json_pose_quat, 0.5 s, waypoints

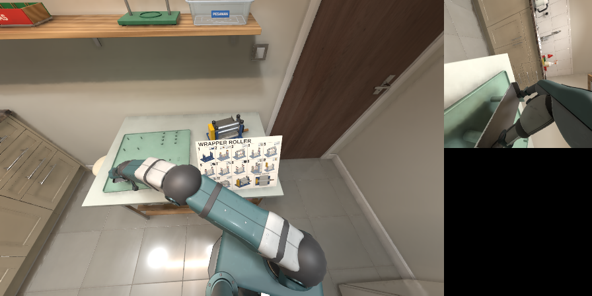R 263 762 97, 49 22 -84, -35 94 4, 66, tips 21 -13 123, 23 103 125, 6 35 76. Base. Camera 12 190 803, 59 13 -80, 21 -98 0
{"arm": {"position": [0.263, 0.762, 0.097], "rotation": [0.274, -0.166, 0.945, 0.068], "gripper": 0.066, "thumb": [0.021, -0.013, 0.123], "index": [0.023, 0.103, 0.125], "middle": [0.006, 0.035, 0.076]}, "base": [0.000, 0.000, 0.000]}

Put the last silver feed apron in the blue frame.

{"arm": {"position": [0.264, 0.763, 0.135], "rotation": [0.275, -0.167, 0.944, 0.067], "gripper": 0.096, "thumb": [0.019, -0.036, 0.109], "index": [0.025, 0.124, 0.115]}, "base": [0.000, 0.000, 0.001]}
